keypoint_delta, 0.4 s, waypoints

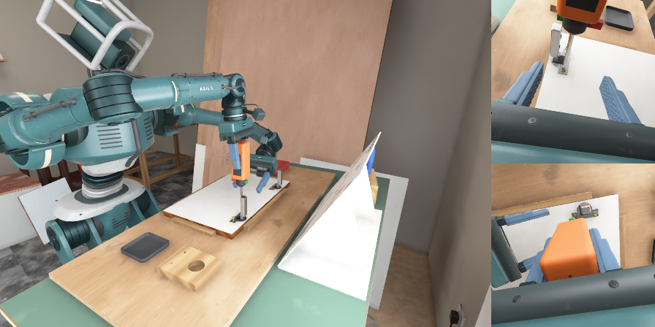R -15 230 699, 11 99 -6, -47 0 -88, 42. L 3 328 754, -44 49 -75, -86 1 51, 74. Base. Camera 430, 0 32 95, 100 1 0

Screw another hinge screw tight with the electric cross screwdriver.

R497493496497499491506499508 L499500500501500501501500501 B500500500
